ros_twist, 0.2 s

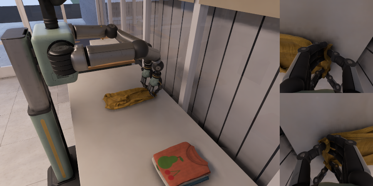R 635 -61 32, -3 9 -100, -100 2 3, 6, tips 0 -9 142, 23 10 145, 0 14 146, -23 8 144. L 634 51 33, -4 -8 -100, 100 0 -4, 5, tips 0 10 142, 23 -7 144, 0 -13 146, -23 -9 145. Base. Camera 81 -1010 754, 35 76 -55, 91 -41 1

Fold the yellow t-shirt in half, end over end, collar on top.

right_twist: {linear: {x: -0.039, y: 0.000, z: 0.097}, angular: {x: 0.01, y: 0.06, z: 0.00}}
right_gripper: {position: 0.000}
right_thumb: {thumb_x: 0.000, thumb_y: 0.000, thumb_z: 0.000}
right_index: {index_x: 0.000, index_y: 0.000, index_z: 0.000}
right_middle: {middle_x: 0.000, middle_y: -0.006, middle_z: -0.001}
right_ring: {ring_x: 0.000, ring_y: 0.000, ring_z: 0.000}
left_twist: {linear: {x: -0.038, y: -0.004, z: 0.095}, angular: {x: -0.03, y: 0.05, z: 0.00}}
left_gripper: {position: 0.000}
left_thumb: {thumb_x: 0.000, thumb_y: 0.000, thumb_z: 0.000}
left_index: {index_x: 0.000, index_y: 0.005, index_z: -0.001}
left_middle: {middle_x: 0.000, middle_y: 0.000, middle_z: 0.000}
left_ring: {ring_x: 0.000, ring_y: 0.005, ring_z: -0.002}
cmd_vel: {linear: {x: 0.000, y: 0.000}, angular: {z: 0.00}}
